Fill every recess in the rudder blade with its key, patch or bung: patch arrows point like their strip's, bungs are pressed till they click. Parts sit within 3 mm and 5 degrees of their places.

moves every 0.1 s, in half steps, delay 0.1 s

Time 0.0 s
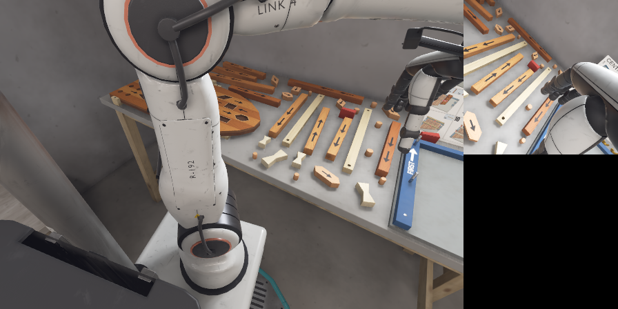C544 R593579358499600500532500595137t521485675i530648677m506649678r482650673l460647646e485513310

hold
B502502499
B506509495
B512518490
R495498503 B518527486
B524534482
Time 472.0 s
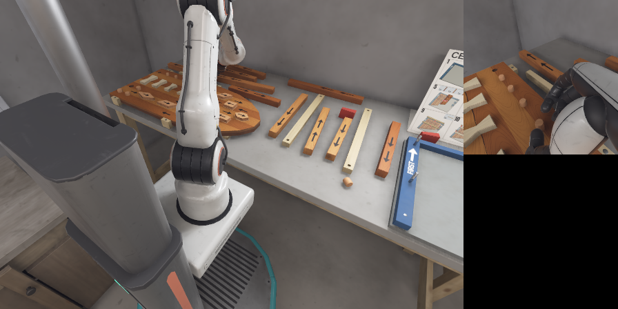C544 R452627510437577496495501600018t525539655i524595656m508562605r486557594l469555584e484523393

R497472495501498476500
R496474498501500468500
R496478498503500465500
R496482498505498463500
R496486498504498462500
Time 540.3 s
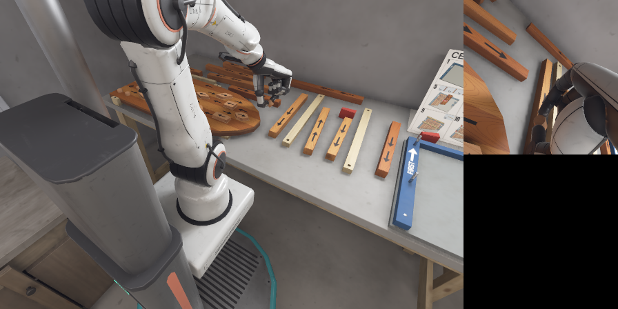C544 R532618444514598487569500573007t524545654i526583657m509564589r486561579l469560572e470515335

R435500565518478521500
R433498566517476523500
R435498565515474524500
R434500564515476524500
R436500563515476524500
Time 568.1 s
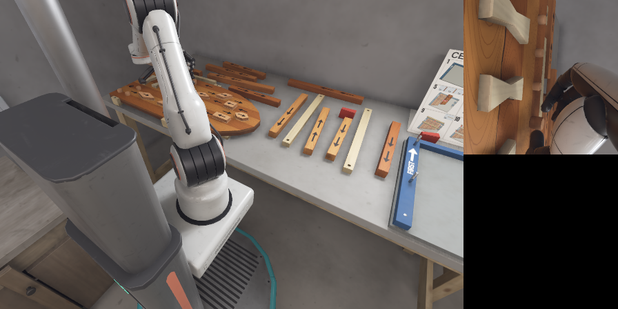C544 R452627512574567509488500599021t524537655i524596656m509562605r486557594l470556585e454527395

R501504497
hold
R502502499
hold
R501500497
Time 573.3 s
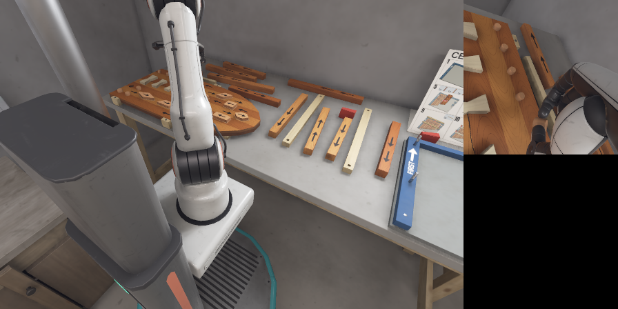C544 R451622512515599502488500599006t524546655i525582657m509564589r486561580l469560573e470519384

R506496498497502521500
R504498500499500520500
R503498498499500520500
R503498498499500520500
R506496498497500521500
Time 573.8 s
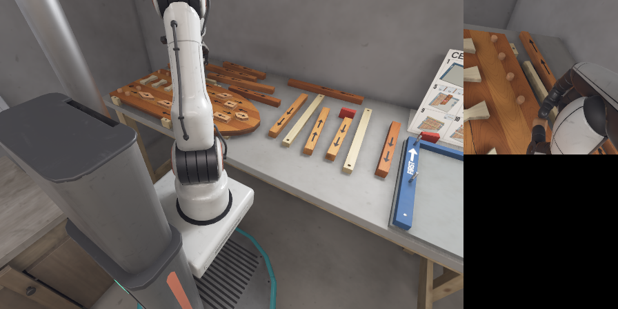C544 R451622512495600499488500599006t524546655i525582657m509564589r486561580l469560573e473519384

R503498498497500521500
R503498498499500520500
R503498498499500520500
R504498500497500521500
R506500498497500521500
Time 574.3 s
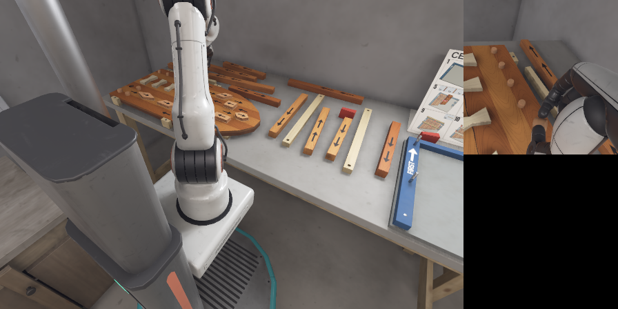C544 R450622512476597497488500599006t524546655i525582657m509564589r486561580l469560573e476519386

R503498498499500520500
R503498498499502520500
R503500498497502521500
R506502498497500521500
R504500500499500520500
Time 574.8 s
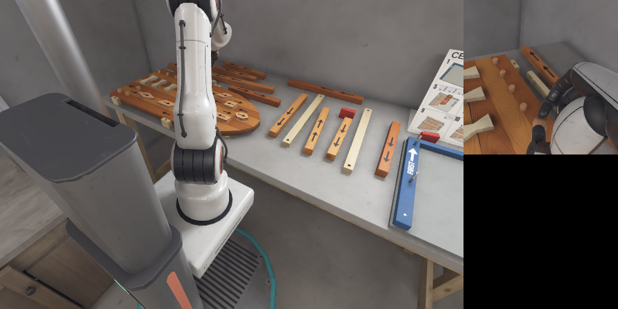C544 R450622512458591495489500599006t524546655i525582657m509564589r486561580l469560573e479521389

R503506498498500523500
R505516497497500528500
R506520498497500525500
R504518500498500515500
R501512497500500507500
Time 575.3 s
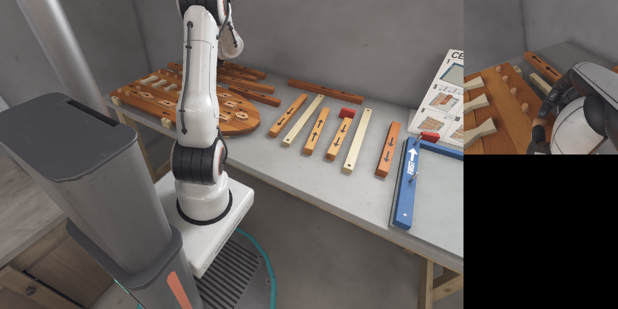C544 R450625512440580493488500599006t524546655i525582657m509564589r486561580l469560573e483524395

R501506497
hold
R501500497
hold
hold
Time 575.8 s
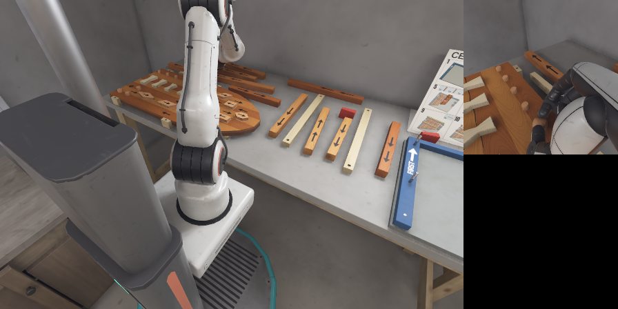C544 R450626512439579493488500599006t524546655i525582657m509564589r486561580l469560573e484525397

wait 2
R501502497
hold
R501504497
R501502497
R501502497
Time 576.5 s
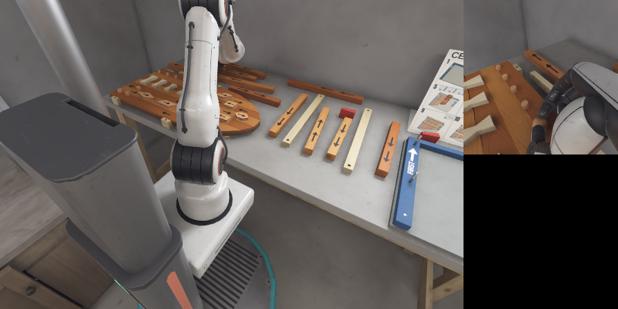C544 R450627512439579493488500599006t524546655i525582657m509564589r486561580l469560573e484525397

R501500497
R501502497
hold
R501502497
R501498497
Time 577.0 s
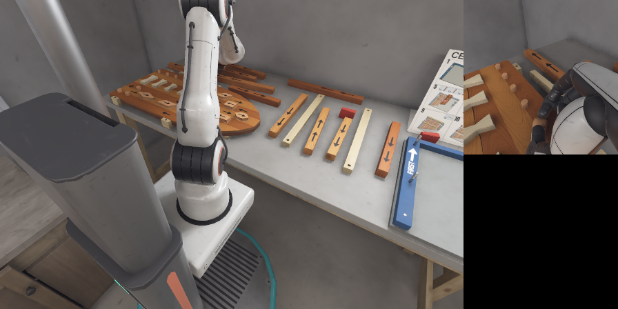C544 R450628512439579493488500599006t524546655i525582657m509564589r486561580l469560573e484525397

hold
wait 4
Rt501505498i501495497
Rt500501500i500499500
Rt500499500i500501500
Rt500498500i500502500
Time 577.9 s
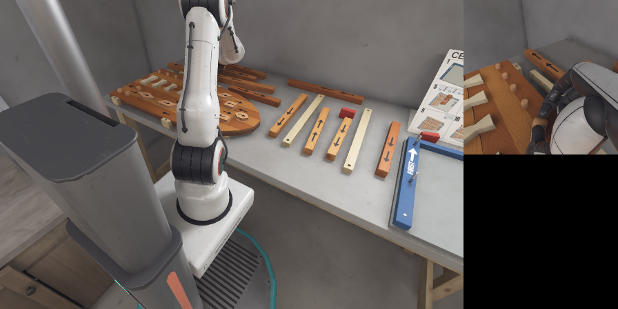C544 R450628512439579493488500599006t525546655i525582657m509564589r486561580l469560573e484525397

Rt500497500i500503500
Rt500495500i499507500m500499505r500498503l501498503
Rt499491500i498511499m500498510r500496505l500498504
Rt500494499i499510499m500497511r500498508l501497508
Rm499499509r500499505l500499505
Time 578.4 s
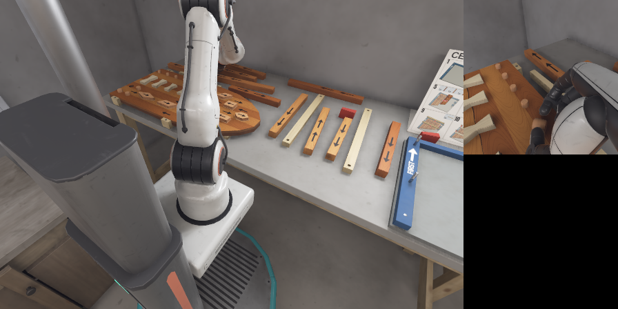C544 R450628512439579493488500599016t524540655i524590657m509563594r486559583l469558575e484525397

Rm499500506r500500503l500500504
Rt500501500m500501504r500500503l501500502
Rr500500503l501500502
Rr500500503l501500502
Rm500500501r500500503l500500502
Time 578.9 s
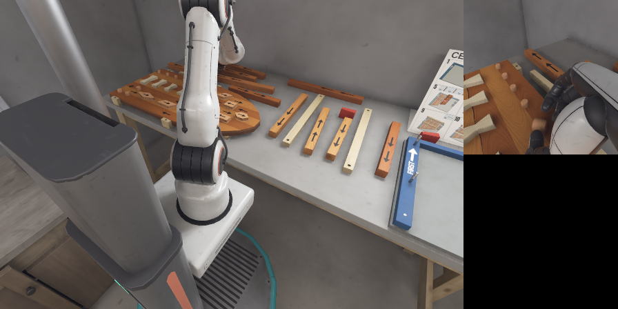C544 R450628512439579493488500599021t524537654i524596656m509562605r486558590l469557582e484525397

Rr500500503l500499502
hold
R501496497l501499501
R501490497
R501484497
R501480497501500497500
R498480497500500493500
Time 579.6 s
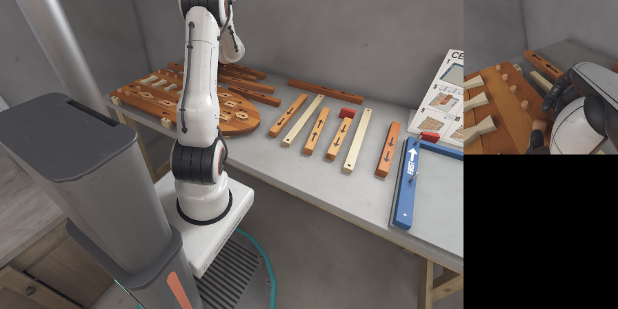C544 R450627512439579493488500599021t524537654i524596656m509562605r486558594l470555585e484525397

R496478498501500483500
R495476496503500472500
R495474496505500466500
R497474495506500465500
R496480498506500465500
